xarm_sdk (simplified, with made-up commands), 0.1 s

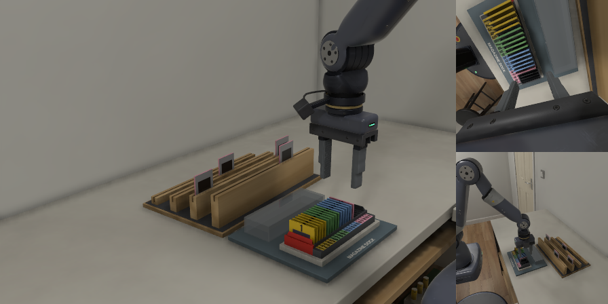R 449 -44 105, 0 0 -100, 100 8 0, 56. Base. Camera -107 641 458, 75 -58 -33, -62 -78 -3
arm.set_servo_cartesian([449.4, -43.9, 104.5, 179.8, 0.0, 94.5])
arm.set_gripper_position(435)
base.move(0.0, 0.0, 0.0)

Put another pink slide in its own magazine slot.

arm.set_servo_cartesian([474.3, -54.8, 123.9, 179.9, 0.0, 85.8])
arm.set_gripper_position(430)
base.move(-0.1, 0.0, 0.0)
